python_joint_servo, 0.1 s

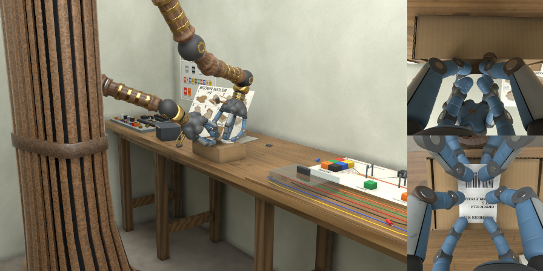R joints 3 31 -2 43 8 -94 -26, 634 -229 97, -35 14 -93, 87 42 -26, 54, tips 0 -38 179, 38 0 179, 1 35 178, -34 0 178. L joints -15 6 -44 67 -53 -38 31, 563 -201 99, 77 -27 -58, -16 80 -58, 22, tips 0 23 179, 22 -1 177, 0 -18 177, -18 0 176. Torso joints 703. Base. Camera -1089 -1367 594, 78 58 -23, 59 -81 -1
right.servo_j([0.052, 0.539, -0.031, 0.743, 0.142, -1.640, -0.462])
right.gripper.move(0.054)
right.move_thumb(0.000, -0.038, 0.179)
right.move_index(0.038, 0.000, 0.179)
right.move_middle(0.001, 0.035, 0.178)
right.move_ring(-0.034, 0.000, 0.178)
left.servo_j([-0.269, 0.097, -0.776, 1.162, -0.932, -0.665, 0.547])
left.gripper.move(0.022)
left.move_thumb(0.000, 0.023, 0.179)
left.move_index(0.022, -0.001, 0.177)
left.move_middle(0.000, -0.018, 0.177)
left.move_ring(-0.018, 0.000, 0.176)
torso.move(0.703)
base.move(0.000, 0.000, 0.000)

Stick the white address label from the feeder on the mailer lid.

right.servo_j([0.053, 0.547, -0.031, 0.716, 0.142, -1.626, -0.465])
right.gripper.move(0.065)
right.move_middle(-0.006, 0.047, 0.181)
right.move_ring(-0.047, 0.007, 0.182)
left.servo_j([-0.249, 0.028, -0.765, 1.230, -0.959, -0.667, 0.511])
left.gripper.move(0.036)
left.move_thumb(0.000, 0.028, 0.178)
left.move_index(0.028, 0.000, 0.178)
left.move_middle(0.000, -0.028, 0.179)
left.move_ring(-0.028, 0.000, 0.178)
